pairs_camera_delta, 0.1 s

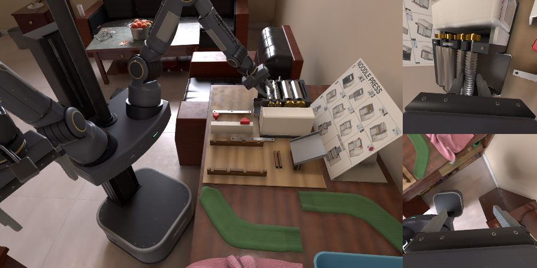R -291 118 469, 6 72 69, -52 62 -59, 110. L 296 -188 1117, 69 57 45, -72 44 53, 31. Base. Camera 786, -6 -72 -69

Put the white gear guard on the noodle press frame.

R: position x=+0 y=+0 z=+0 rotation rx=+0.0 ry=+0.0 rz=+0.0 | L: position x=-14 y=-8 z=-7 rotation rx=+0.0 ry=-0.6 rz=-0.2 grip=+9 | base forward=+0 left=+0 turn_left=+0.0
